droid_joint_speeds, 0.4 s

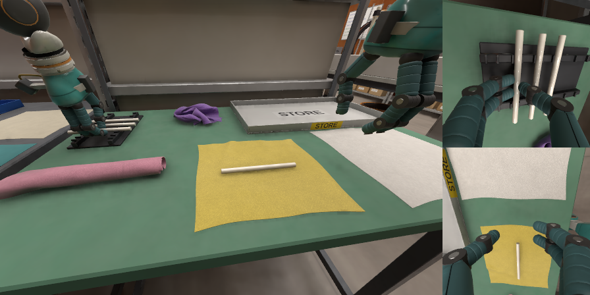R joints 103 82 -98 118 96 -69 -126, 417 -283 109, 9 0 -100, -100 -1 -9, 50, tips 0 -34 145, 12 33 147, -12 34 147. L joints 88 55 -88 78 -96 60 45, 612 241 32, 30 0 -95, 95 -1 30, 5, tips 0 12 145, 12 -10 146, -12 -10 147. Torso joints 483. Base. Head -9 31. Camera 197 -13 201, 84 -13 -52, -15 -99 0

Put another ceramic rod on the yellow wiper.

[0.00, 0.00, 0.00, 0.00, 0.00, 0.00, 0.00, 0.60, 0.000, 0.000, 0.000, 0.000, 0.000, 0.000, 0.000, 0.000, 0.000, 0.06, 0.06, 0.02, 0.09, 0.03, 0.08, 0.03, 1.00, 0.000, 0.000, 0.000, 0.000, 0.000, 0.000, 0.000, 0.000, 0.000, 0.000, 0.000, 0.000, 0.000, 0.00, 0.00]
